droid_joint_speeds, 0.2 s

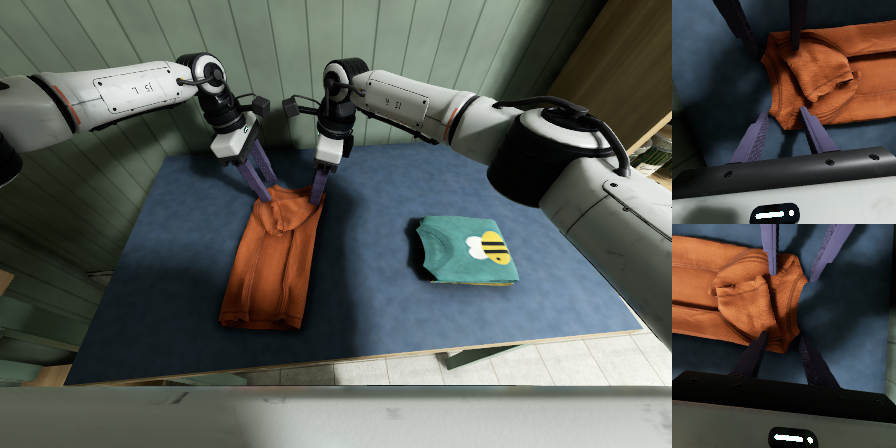R joints 81 -1 -88 45 -86 76 -41, 571 47 21, -3 25 -97, 100 -8 -5, 54. L joints 89 26 -103 58 -70 74 -66, 581 164 21, -6 -23 -97, -100 8 5, 54. Torso joints 320. Base. Head 0 54. Camera 143 0 479, 58 0 -81, 0 -100 0

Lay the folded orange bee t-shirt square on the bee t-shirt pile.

[-0.01, -0.02, 0.00, -0.03, 0.00, -0.01, -0.01, 0.58, -0.02, 0.00, -0.01, 0.02, -0.01, -0.03, 0.01, 0.58, 0.000, 0.000, 0.000, 0.00, 0.00, 0.00]
